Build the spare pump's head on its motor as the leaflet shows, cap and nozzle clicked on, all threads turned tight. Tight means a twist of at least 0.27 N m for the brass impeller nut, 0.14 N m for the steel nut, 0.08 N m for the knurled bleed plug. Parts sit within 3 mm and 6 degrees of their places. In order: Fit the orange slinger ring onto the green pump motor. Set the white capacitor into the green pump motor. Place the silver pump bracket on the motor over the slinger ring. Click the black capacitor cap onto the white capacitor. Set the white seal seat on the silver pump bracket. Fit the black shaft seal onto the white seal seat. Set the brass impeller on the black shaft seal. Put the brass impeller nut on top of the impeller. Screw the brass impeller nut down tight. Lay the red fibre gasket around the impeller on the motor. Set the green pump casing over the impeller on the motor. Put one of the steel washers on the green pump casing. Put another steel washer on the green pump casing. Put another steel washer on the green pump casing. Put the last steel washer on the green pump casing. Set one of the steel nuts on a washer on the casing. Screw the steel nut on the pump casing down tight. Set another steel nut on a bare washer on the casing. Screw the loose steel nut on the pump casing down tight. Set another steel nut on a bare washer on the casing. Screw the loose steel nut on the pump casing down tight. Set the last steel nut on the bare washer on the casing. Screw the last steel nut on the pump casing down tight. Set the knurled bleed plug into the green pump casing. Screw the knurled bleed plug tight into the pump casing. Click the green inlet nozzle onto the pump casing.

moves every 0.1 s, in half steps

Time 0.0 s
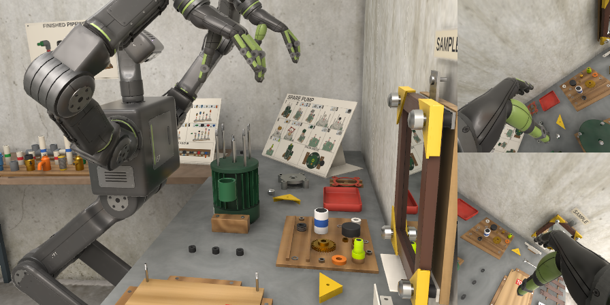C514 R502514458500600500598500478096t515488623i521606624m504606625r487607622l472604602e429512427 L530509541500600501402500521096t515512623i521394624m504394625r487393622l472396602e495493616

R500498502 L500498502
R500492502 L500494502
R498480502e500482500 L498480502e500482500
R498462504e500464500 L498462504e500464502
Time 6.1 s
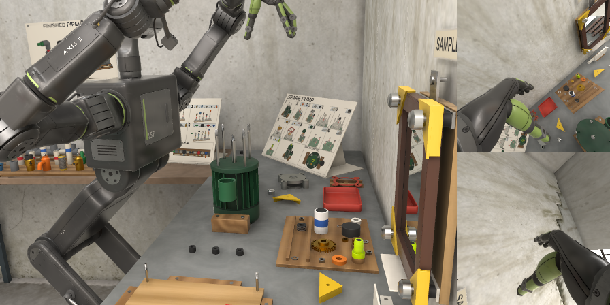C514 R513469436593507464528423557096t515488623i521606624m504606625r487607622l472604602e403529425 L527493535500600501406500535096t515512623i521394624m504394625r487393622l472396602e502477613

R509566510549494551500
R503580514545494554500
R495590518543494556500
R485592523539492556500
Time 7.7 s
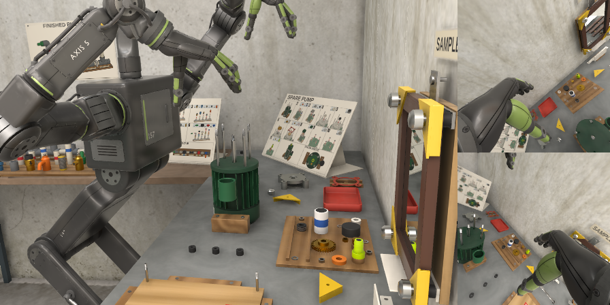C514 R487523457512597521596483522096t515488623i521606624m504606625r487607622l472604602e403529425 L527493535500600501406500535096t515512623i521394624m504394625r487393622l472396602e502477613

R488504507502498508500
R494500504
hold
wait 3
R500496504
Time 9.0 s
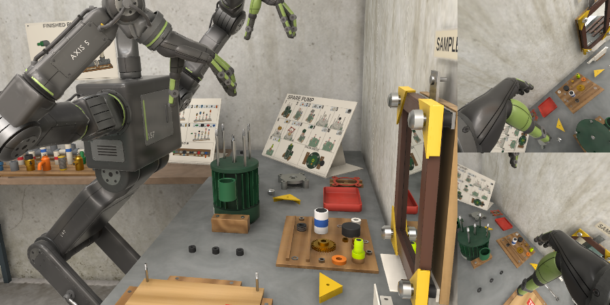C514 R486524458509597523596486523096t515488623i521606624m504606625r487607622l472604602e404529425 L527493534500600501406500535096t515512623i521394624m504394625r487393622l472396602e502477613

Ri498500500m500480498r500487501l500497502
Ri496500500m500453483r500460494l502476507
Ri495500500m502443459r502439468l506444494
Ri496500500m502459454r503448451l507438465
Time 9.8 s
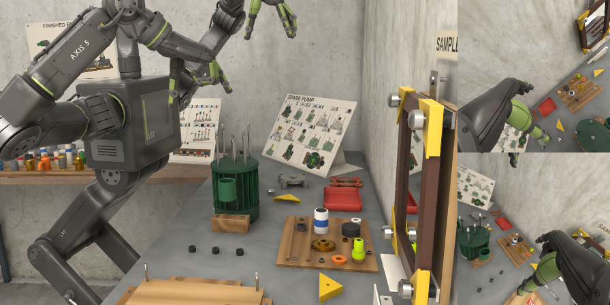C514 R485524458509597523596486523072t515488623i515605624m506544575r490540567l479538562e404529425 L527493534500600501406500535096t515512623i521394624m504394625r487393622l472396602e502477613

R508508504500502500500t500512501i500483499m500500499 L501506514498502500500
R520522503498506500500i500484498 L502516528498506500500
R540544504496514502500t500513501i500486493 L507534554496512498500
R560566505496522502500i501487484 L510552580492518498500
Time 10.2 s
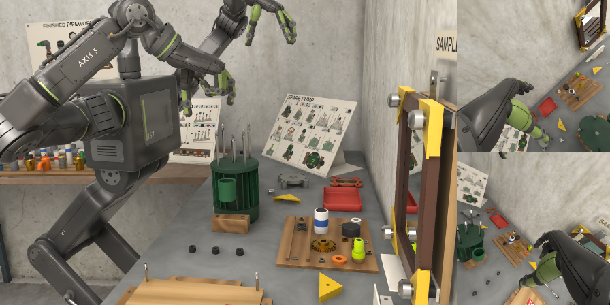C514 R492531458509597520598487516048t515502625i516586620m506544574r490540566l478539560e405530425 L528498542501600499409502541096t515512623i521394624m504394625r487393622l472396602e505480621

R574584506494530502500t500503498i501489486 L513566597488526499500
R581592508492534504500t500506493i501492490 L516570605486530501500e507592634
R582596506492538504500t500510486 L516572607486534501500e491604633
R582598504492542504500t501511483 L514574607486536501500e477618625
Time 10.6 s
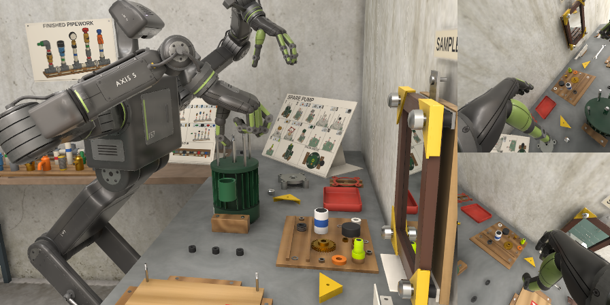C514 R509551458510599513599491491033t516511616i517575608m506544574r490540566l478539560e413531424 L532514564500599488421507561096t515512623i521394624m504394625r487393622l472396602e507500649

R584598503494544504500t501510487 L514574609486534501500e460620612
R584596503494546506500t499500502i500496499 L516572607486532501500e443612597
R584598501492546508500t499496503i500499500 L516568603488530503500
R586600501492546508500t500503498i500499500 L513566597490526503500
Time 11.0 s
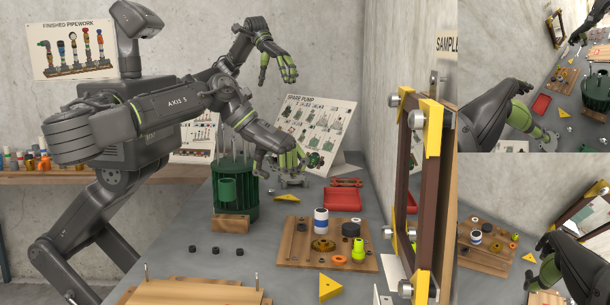C514 R527573458507600505591496460030t515514612i517573607m506544574r490540566l478539560e432534426 L535530586494598479437512577096t515512623i521394624m504394625r487393622l472396602e496524670

R586598501494544508500t501511493i501495499m500500498r500500498l501501498 L510550576492518502500
R584598499496544508500t502518492i502488496m500500497r500500497 L507534550496512502500
R584598497496542506500t500499499i499502501m501500500r500500499l501500500 L503516526
R584598497496538506500t500495501i499506502m500500502r500500502 L500504508
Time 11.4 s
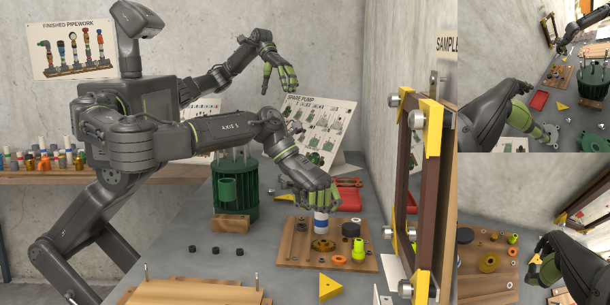C514 R545594458501600500575499434016t517525605i517568606m506544572r490540564l479539558e455542435 L537536595491597477443514581096t515512623i521394624m504394625r487393622l472396602e488533676

R574592500498532506500m500500502r500500502l500500502
R556578499498524504500l500500501
R534560498498514502500e536524540
R516544499e519516523
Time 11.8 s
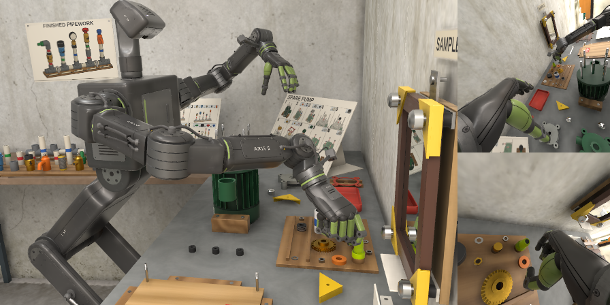C514 R556610458498600499565501424025t517519607i517574608m506544574r490540566l479539560e469549447 L537536595491597477443514581096t515512623i521394624m504394625r487393622l472396602e488533676

R504526498
hold
R498498498
hold
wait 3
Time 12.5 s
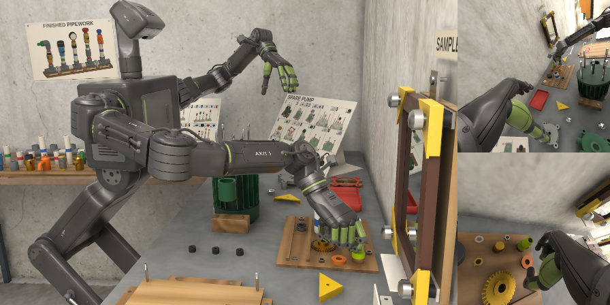C514 R556612458498600499565500424025t517519607i517574608m506544574r490540566l479539560e470551448 L537536595491597477443514581096t515512623i521394624m504394625r487393622l472396602e488533676

L496498498
R496498496 L494496496
R496498494
R498498496
hold
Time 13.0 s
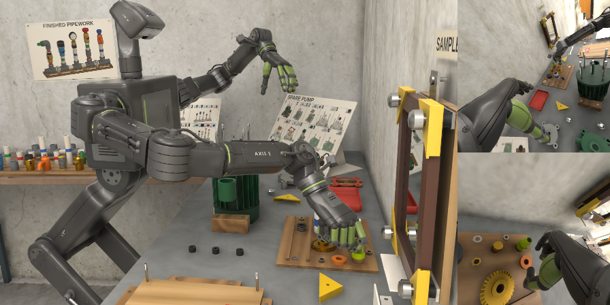C514 R556612457498600499565500424025t517519607i517574608m506544574r490540566l479539560e469551448 L537536595491597477443514581096t515512623i521394624m504394625r487393622l472396602e488533676

hold
R498510500
R496522502
R496530502502502500500
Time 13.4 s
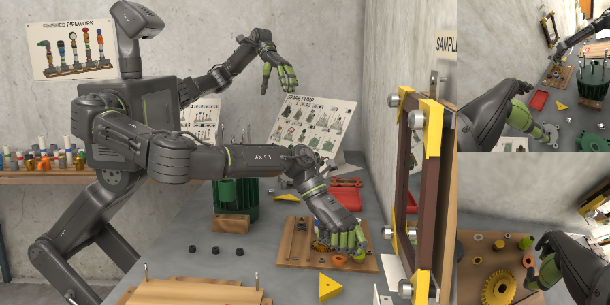C514 R556615457498600499565500424025t517519607i517574608m506544574r490540566l479539560e470552449 L537536595491597477443514581096t515512623i521394624m504394625r487393622l472396602e488533676

R498530500
R498526498
R496522498
R498512500
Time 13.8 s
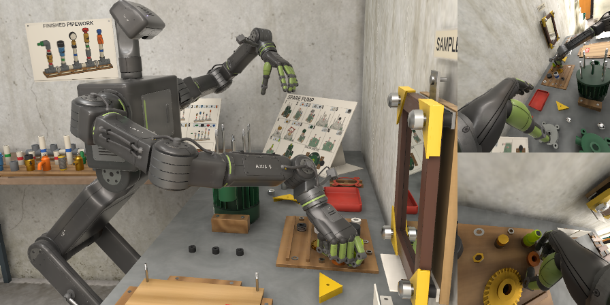C514 R556621458498600500564501423025t517519607i517574608m506544574r490540566l479539560e470556450 L537536595491597477443514581096t515512623i521394624m504394625r487393622l472396602e488533676

R498502500
hold
Rt500505500i500495500
hold
Rt500504500
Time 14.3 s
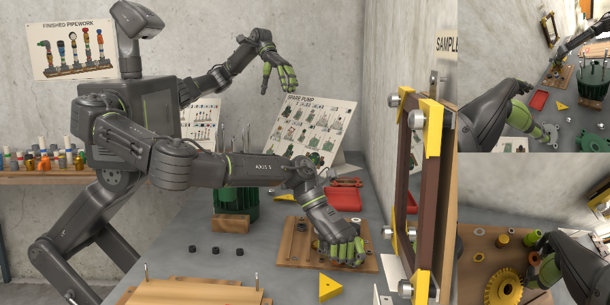C514 R556621458498600500564501423020t517522607i517571607m506544574r490540566l479539560e470556450 L537536595491597477443514581096t515512623i521394624m504394625r487393622l472396602e488533676

Rt501503499i501495500
Rt500502500
Rt500502500i500495501
Rt500499500i500499500
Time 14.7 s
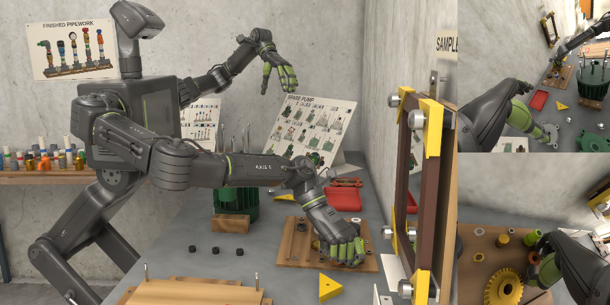C514 R556621458498600500564501423016t517525607i517567608m506544574r490540566l479539560e470556450 L537536595491597477443514581096t515512623i521394624m504394625r487393622l472396602e488533676

Rt500501499i500498499m500500498r500500498l500500498
Rt500503498i500497498m500500497r500500497l501500497
Rm500500497
Rt501505499i501495499m500500497r500500497l501501497
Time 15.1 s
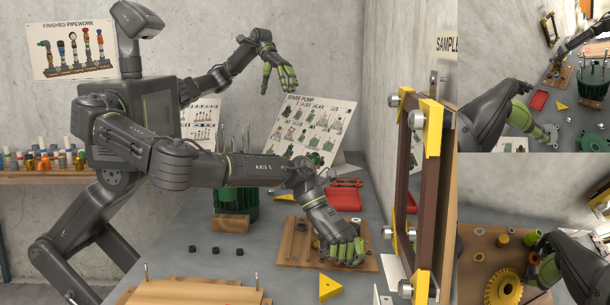C514 R556621458498600500564501423015t517526606i517567607m506544571r490540563l479539557e470556450 L537536595491597477443514581096t515512623i521394624m504394625r487393622l472396602e488533676

Rt500504499m500500497r500500497
Rm500500497l500500498
R498498498m500500497r500500497l500500498
R498492498
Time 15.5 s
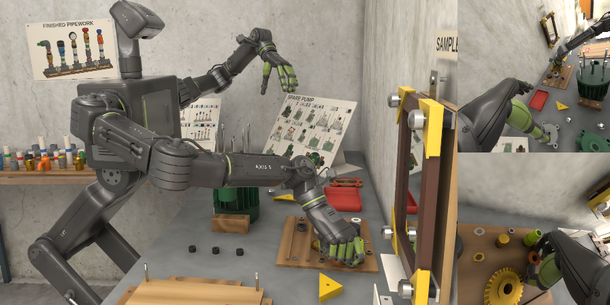C514 R556621458498600500564501423014t518526606i518567608m506544568r490540560l479540555e470556450 L537536595491597477443514581096t515512623i521394624m504394625r487393622l472396602e488533676

R498482498m500500497r500501497l500501498
R500472500
R498462502m500500497r500501498l500501498
R491444521e502468494
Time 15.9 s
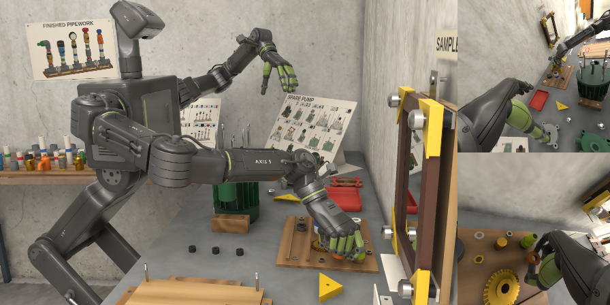C514 R556616458498600500564501423014t517526606i518567608m506544565r490541558l478541552e470554449 L537536595491597477443514581096t515512623i521394624m504394625r487393622l472396602e488533676

R484436543
R480470565t500503499i501494497m500501499r500501499l500501499
R476514577
R481536561
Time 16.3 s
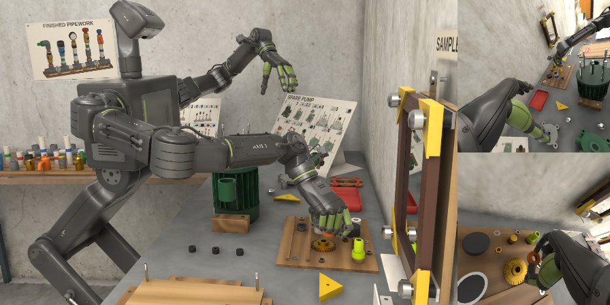C514 R552611471498600499564501423014t518526606i518567608m506545563r490542557l478542551e471551450 L537536595491597477443514581096t515512623i521394624m504394625r487393622l472396602e488533676

R490534535r499501499
R493528514
R496520504
R496510500
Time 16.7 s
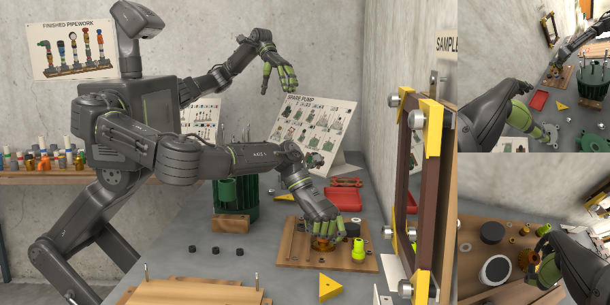C514 R551617476498600499564501423015t518526606i518567608m506545563r490542556l478542551e472555452 L537536595491597477443514581096t515512623i521394624m504394625r487393622l472396602e488533676

R498504500
hold
hold
Rt499502499i500496499
Rt500501500i500498500
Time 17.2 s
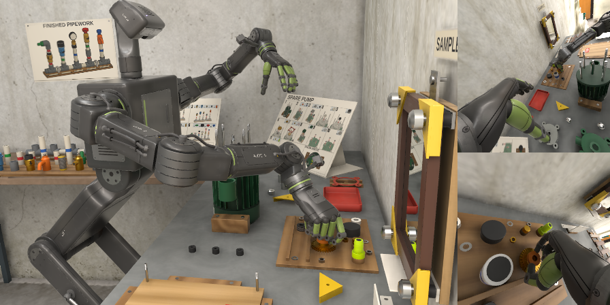C514 R551617476498600499564501423015t518526606i517567608m506545563r489542556l478542551e472555452 L537536595491597477443514581096t515512623i521394624m504394625r487393622l472396602e488533676

Rt500499500i500501500
Rt500496501i500503500
Rt500494501i500505500
Rt499493501i499507500m500499505r500500503l501498503
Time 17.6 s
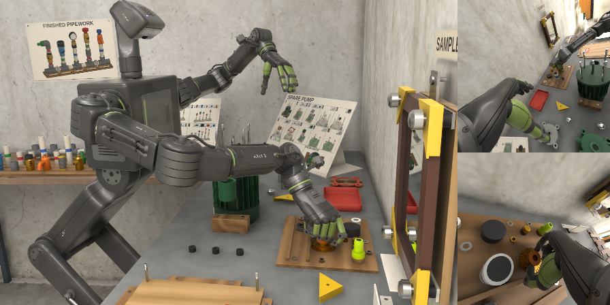C514 R551618476498600500564501423021t518522607i517571608m506545563r489542556l478542551e472555452 L537536595491597477443514581096t515512623i521394624m504394625r487393622l472396602e488533676

Rt499497499i499505500m500498507r500499504l500499503
Ri499502500m500499509r500498507l501498506
R498494498m500500506r500500504l500499503
R498478498m500501504r500500504l500500502
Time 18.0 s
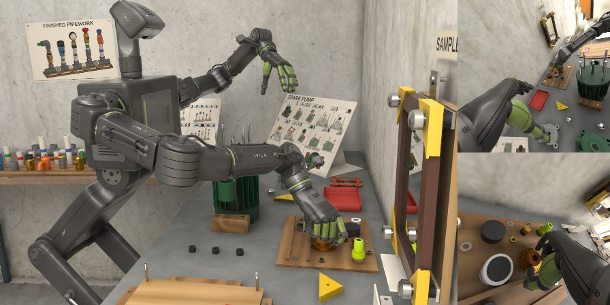C514 R551618476498600500564501423024t517520606i516574608m506543572r490541562l478540556e472555452 L537536595491597477443514581096t515512623i521394624m504394625r487393622l472396602e488533676

R498462498l501499503e502478496
R498454500m500500502r500500502e504470496
R498456500m500500501r500500502e502476496
R496472498l500500501
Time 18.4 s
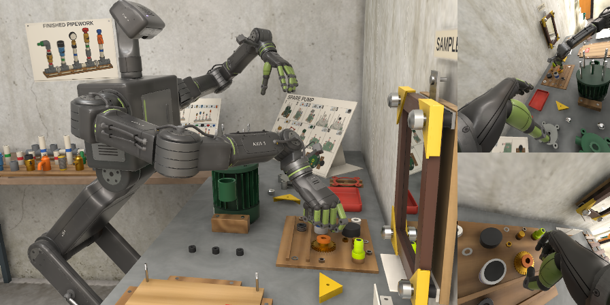C514 R551608476498600500564501423024t517520606i516574608m506544574r490541565l479539559e473550451 L537536595491597477443514581096t515512623i521394624m504394625r487393622l472396602e488533676

R498488498r500499501
hold
Rr500499501
hold
Rt500498504i500503505m500500504
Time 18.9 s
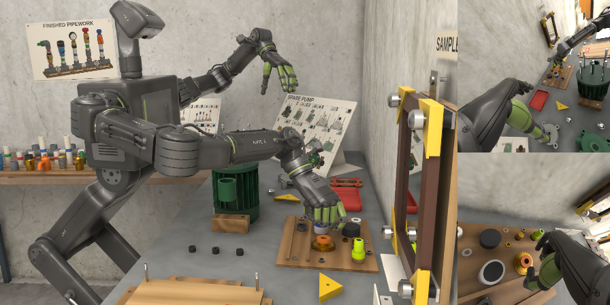C514 R551608476498600500564501423024t517520606i516574608m506544574r490540566l478539559e473550451 L537536595491597477443514581096t515512623i521394624m504394625r487393622l472396602e488532676

Rt501491513i501513515m499505523
Rt502480517i503524516m499522542
Rt499473513i505527510m499554545
Rt499477504i505515503m499553528
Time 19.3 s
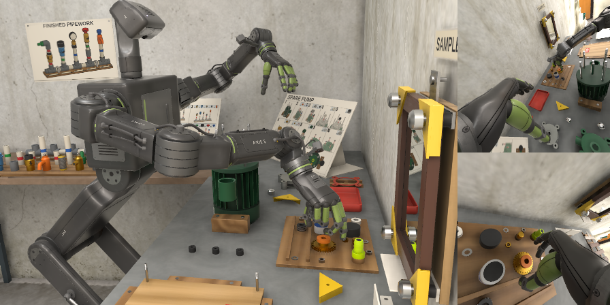C514 R551608476498600500564501423078t517496624i520602625m505577623r490540566l478539559e473550451 L537536595491597477443514581096t515512623i521394624m504394625r487393622l472396602e488532676

Rt498488500i505505500m502541509
Rt498495499i503502500m502519500
hold
hold
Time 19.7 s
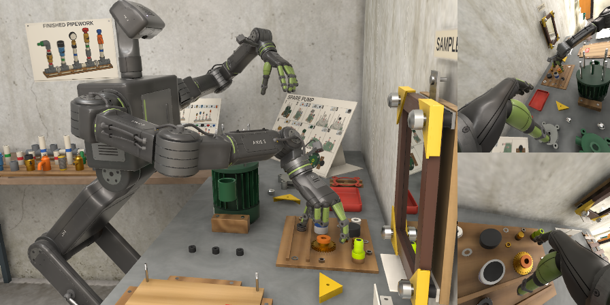C514 R551608476498600500564501423096t515488623i523605624m507606625r490540566l478539559e473550451 L537536595491597477443514581096t515512623i521394624m504394625r487393622l472396602e488532676

R498494498500498500500t500505501i500494501m500493500
R498488498500496500500t500511501i500485501m500488500
R498486500500494498500t500514501i500485501m500488500
R498488500500494498500t500513500i500489500m500488500
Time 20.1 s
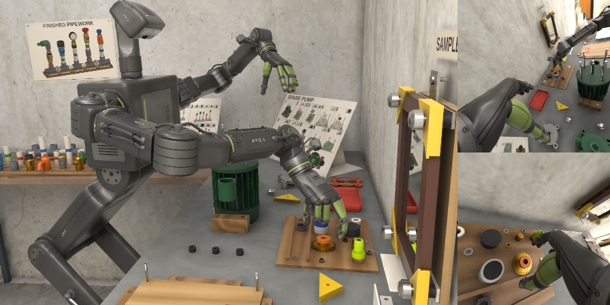C514 R551606476499600499566500425077t515500625i523591626m507594625r490540566l478539559e472549450 L537536595491597477443514581096t515512623i521394624m504394625r487393622l472396602e488532676

R498488498500494500500t500512500i500489500m500488500
R498486500500494500500t500512500i500489500m500488500
R498486500500494500500t500513500i500489500m500488500
R498488500t500503500i501500500m500499500
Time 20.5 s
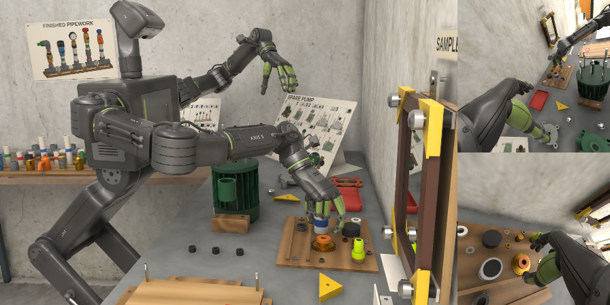C514 R551604476499600499569500428053t515513624i523579626m507581625r490540566l478539559e471548450 L537536595491597477443514581096t515512623i521394624m504394625r487393622l472396602e488533676

R498490500500496500500t501511499i500496499m500495499r500500498l501500499
R498494500500496500500t500502500i500497500m500495500r500501500l501500500
R498498498500496500500t500503500m500495500
R498502498t500501500i500499500m500499500r500500501l500500501
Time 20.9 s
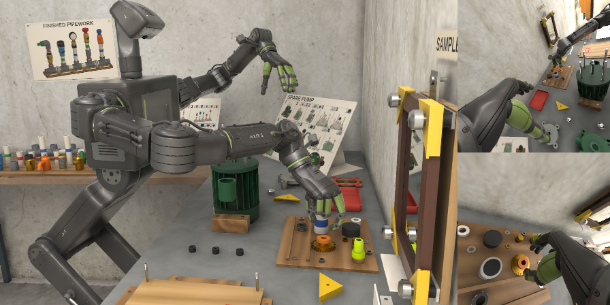C514 R551603476498600499571501430042t515519624i523576625m507576625r490541566l479539559e471547449 L537536595491597477443514581096t515512623i521394624m504394625r487393622l472396602e488533676

R498502498500498500500t500513498i500494499m500495499r500500498l500500499
R498502500500496500500t500499500i500499500m499500500r500499500l500500501
R498502500t499497500m500499500
R498502498500498500500r500500501l500500501
